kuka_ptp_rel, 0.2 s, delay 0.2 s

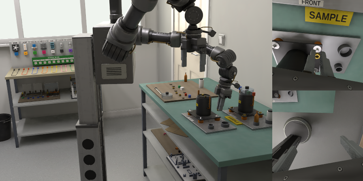R joints -29 139 49 131 -65 35 142, 389 -301 392, 0 0 -100, 50 -87 0, 110. L joints 87 -9 -122 42 -70 30 154, 591 49 79, -17 -3 -98, 17 -99 0, 13. Torso joints 835. Base. Camera 200 -1598 666, -4 96 -28, 100 3 -3

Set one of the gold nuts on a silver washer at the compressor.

R: PTP_REL {A1 -0.02, A2 -0.01, A3 -0.02, A4 -0.04, A5 -0.01, A6 -0.01, A7 -0.05}
L: PTP_REL {A1 -0.55, A2 0.03, A3 0.04, A4 -0.06, A5 0.28, A6 -0.46, A7 0.04}
L: GRIP(9.4)
